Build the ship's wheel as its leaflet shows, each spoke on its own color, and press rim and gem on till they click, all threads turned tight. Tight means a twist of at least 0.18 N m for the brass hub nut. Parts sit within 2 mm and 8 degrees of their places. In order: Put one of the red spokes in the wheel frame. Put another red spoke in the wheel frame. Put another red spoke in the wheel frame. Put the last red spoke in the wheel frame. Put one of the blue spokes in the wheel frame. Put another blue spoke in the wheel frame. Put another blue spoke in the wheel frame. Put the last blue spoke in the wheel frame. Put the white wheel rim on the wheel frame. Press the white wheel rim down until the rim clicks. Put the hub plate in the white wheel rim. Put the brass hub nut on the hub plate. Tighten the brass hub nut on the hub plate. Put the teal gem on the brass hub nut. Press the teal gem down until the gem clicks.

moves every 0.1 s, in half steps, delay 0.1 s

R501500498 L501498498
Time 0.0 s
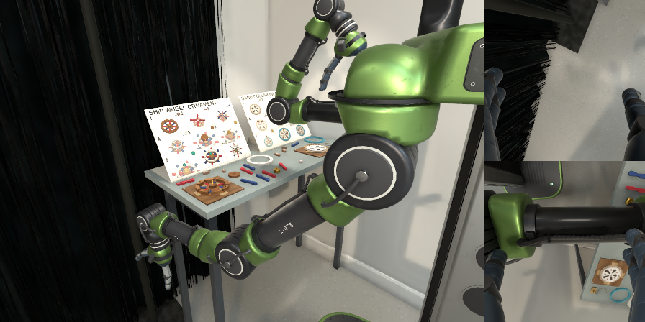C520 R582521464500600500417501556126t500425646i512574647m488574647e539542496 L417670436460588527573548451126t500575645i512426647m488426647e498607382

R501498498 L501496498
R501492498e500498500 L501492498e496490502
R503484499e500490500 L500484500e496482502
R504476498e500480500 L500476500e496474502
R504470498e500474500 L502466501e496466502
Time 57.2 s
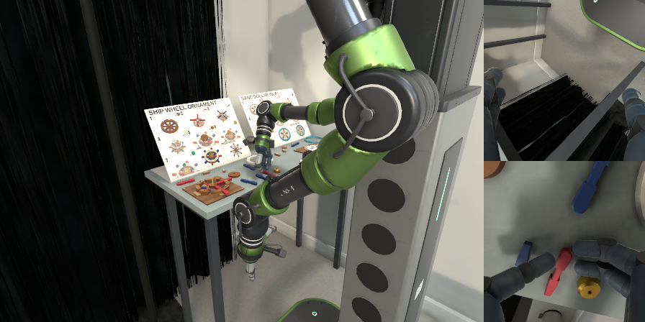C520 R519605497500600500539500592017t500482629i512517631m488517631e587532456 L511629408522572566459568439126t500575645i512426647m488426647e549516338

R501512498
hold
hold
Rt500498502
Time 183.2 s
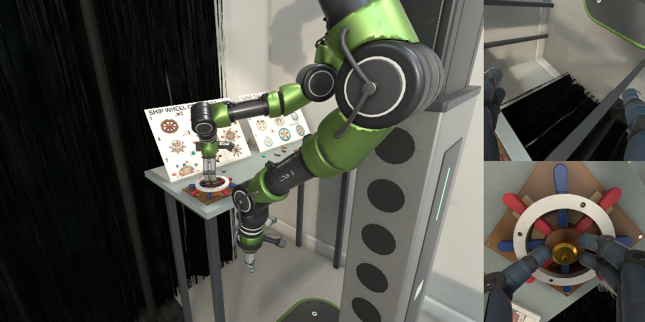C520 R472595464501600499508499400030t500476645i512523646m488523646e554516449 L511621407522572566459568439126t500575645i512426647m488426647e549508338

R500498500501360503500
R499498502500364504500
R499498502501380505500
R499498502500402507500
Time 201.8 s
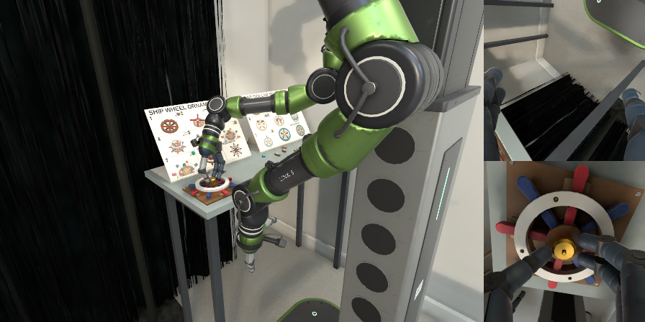C520 R472593463500600500551500586027t500478644i512523646m488522646e563519458 L510621408522572566459568439126t500575645i512426647m488426647e549508338

R501466498
Rt500499500
Rt500499500
hold
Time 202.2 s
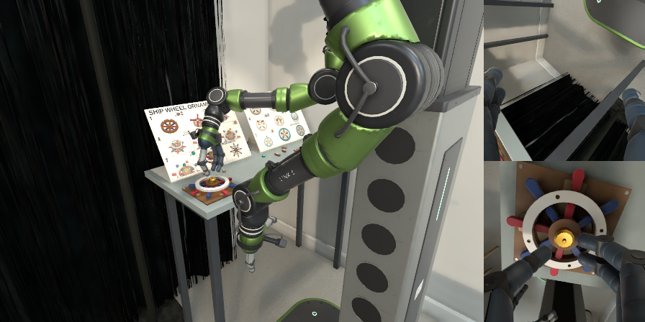C520 R472587463500600500551500586028t500477645i512523647m488522646e564519457 L511621407522572566459568439126t500575645i512426647m488426647e549508338

hold
Rt500497501i500503501m500503501
Rt500485504i500515504m500515504
Rt500469504i500528503m500533504
Rt500459501i500542500m500539501
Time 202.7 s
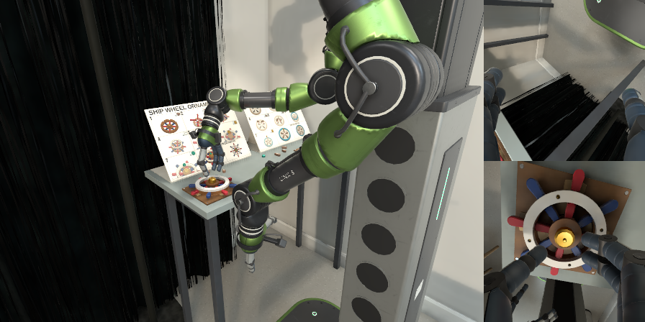C520 R472586463500600500551500586047t500467648i512531649m488531649e564519457 L511621408522572566459568439126t500575645i512426647m488426647e549508338

Rt500464496i500537496m500536496
Rt500477496i500524496
Rt500490497m500511497
hold
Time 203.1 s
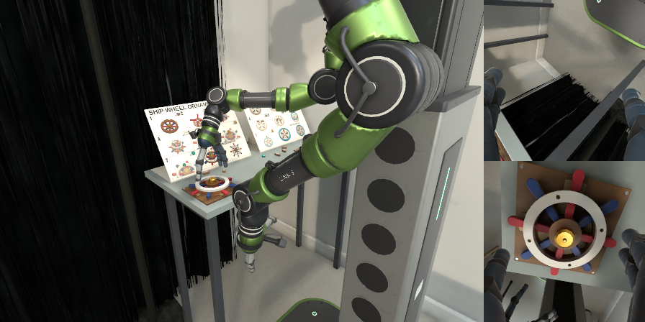C520 R472586463500600500551500586126t500426646i512572647m488571647e564519457 L511621408522572566459568439126t500575645i512426647m488426647e549508338

hold
R506490506500502500500t500508500i500492500m500492500
R512484514500504500500t500512500i500488500m500488500
R519484527500508500500t500511499i500489499m500489499
R527492540500512500500t500510499i500490499m500490499
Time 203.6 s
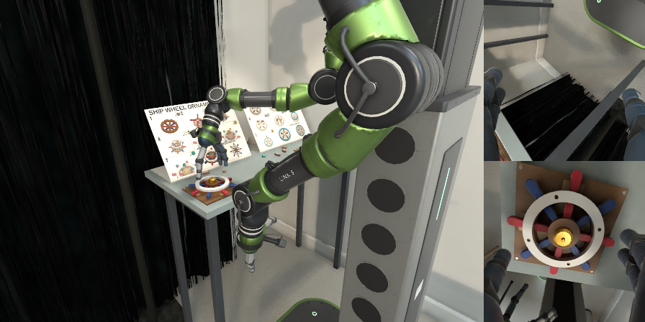C520 R473585464500600500551500586116t500433646i512566647m488566647e564519457 L511621408522572566459568439126t500575645i512426647m488426647e549508338

R533496550500516500500t500511500i500489500m500489500
R538498560500518500500t500512500i500488500m500488500
R541498564500518500500t500512500i500488500m500488500
R543500565500518500500t500511496i500488495m500488495
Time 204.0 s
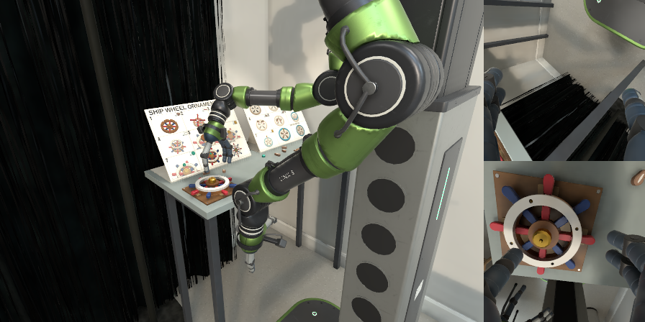C520 R477584472500600500558500581089t500446646i512552647m488552647e569521458 L511621408522572566459568439126t500575645i512426647m488426647e549508338

R541500564500520500500t500512491i500488490m500488490
R541500564502520501500t500514485i500487485m500487485
R540500566503520499500t500512488i500489489m500489489
R542500567503518499500t500511493i500490494m500490494
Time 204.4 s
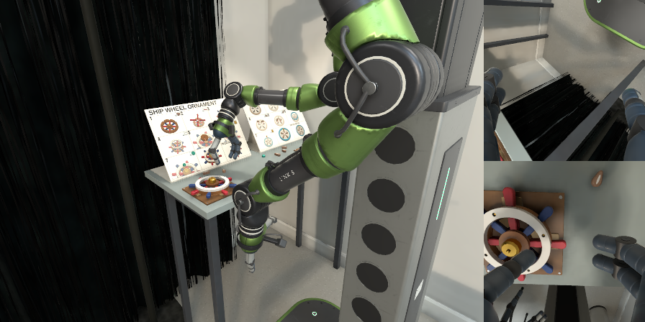C520 R484584483500600499567501574055t500462637i512535637m488535637e574522459 L511621408522572566459568439126t500575645i512426647m488426647e549508338

R543500565501518498500t500510497i500490498m500490498
R543500565500520500500t500510499i500489499m500489499
R541498564500520500500t500506499i500494499m500494499
R540498566500520500500t500505500i500495500m500495500
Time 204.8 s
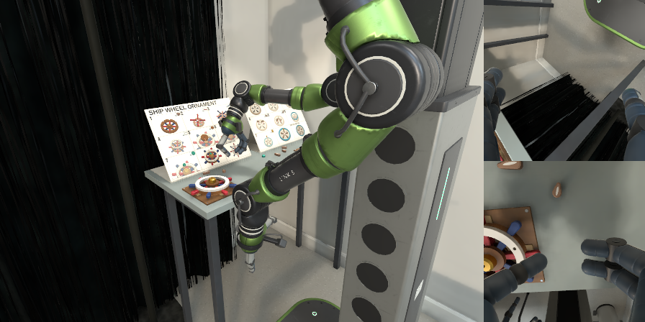C520 R491584494500600500575500566030t500476630i512523631m488523631e577522460 L511621408522572566459568439126t500575645i512426647m488426647e549508338

R541498564500520500500t500505498i500497499m500497499
R543500565501520498500t500502500i500498500m500498500
R543500565501520498500t500504498i500497499m500497499
R541500564503518499500t500499501i500500501m500500501
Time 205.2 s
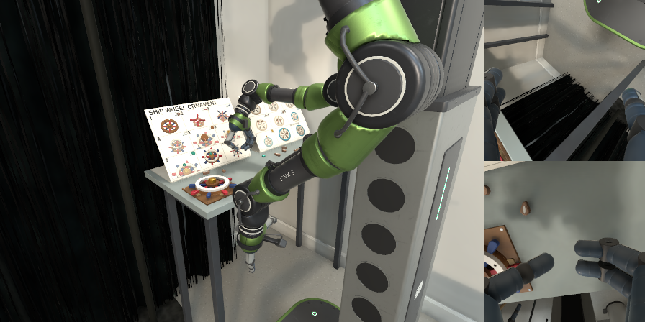C520 R498584505500600499582501557019t500481629i512518630m488518630e579523461 L511621408522572566459568439126t500575645i512426647m488426647e549508338

R541498564502518501500t500499501
R541498564502518501500i500501500
R543498565500520500500m500501500
R543500565501520498500
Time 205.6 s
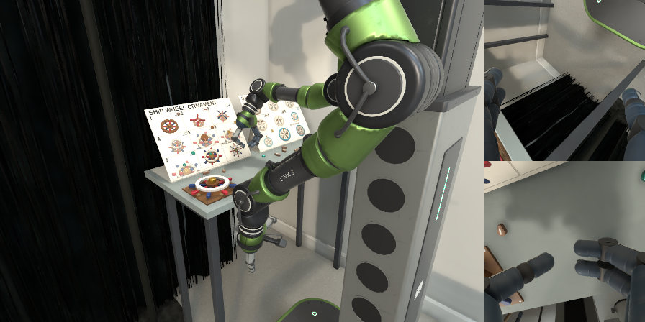C520 R504584516499600500588501548019t500481629i512518631m488518631e580523463 L511621408522572566459568439126t500575645i512426647m488426647e549508338

R540500566501520498500
R540498566501520498500
R540498566500520500500
R541504564500520500500
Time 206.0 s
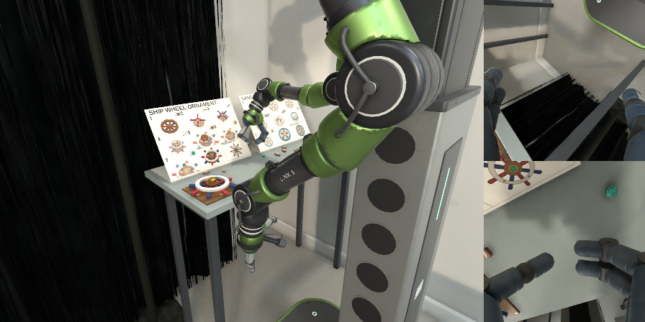C520 R511584527500600500593500537020t500481629i512518630m488518631e581522466 L511621408522572566459568439126t500575645i512426647m488426647e549508338

R541526564502520501500
R541550564503518499500
R536562557501516498500
R531562546501514498500
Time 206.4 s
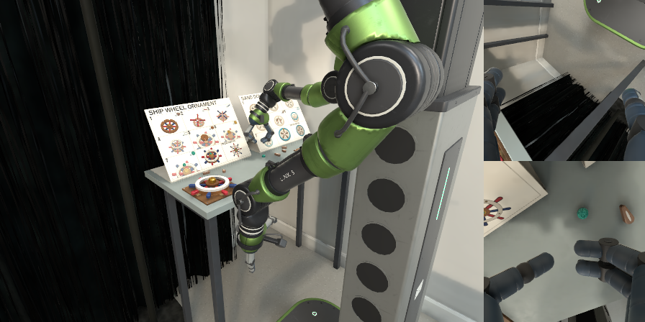C520 R518588538499600500596501526020t500481629i512518630m488518631e580521470 L511621408522572566459568439126t500575645i512426647m488426647e549508338

R523550532500510500500
R516538519
R508522510502504501500
hold
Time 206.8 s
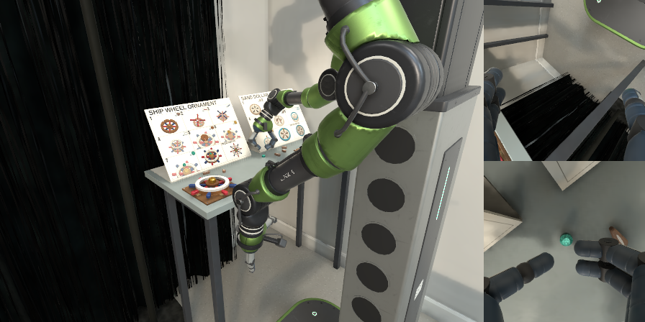C520 R522597545500600499598500520020t500481629i512518630m488518631e579520475 L511621408522572566459568439126t500575645i512426647m488426647e549508338

hold
hold
hold
hold
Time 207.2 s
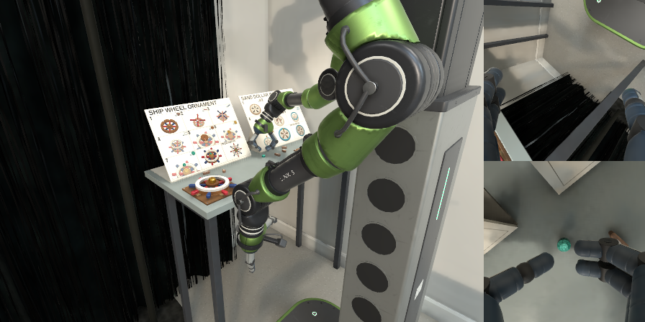C520 R523599545500600500598500519020t500481629i512518630m488518631e579520476 L511621408522572566459568439126t500575645i512426647m488426647e549508338

hold
R498498499
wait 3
R502514497
R500528496
R500538496
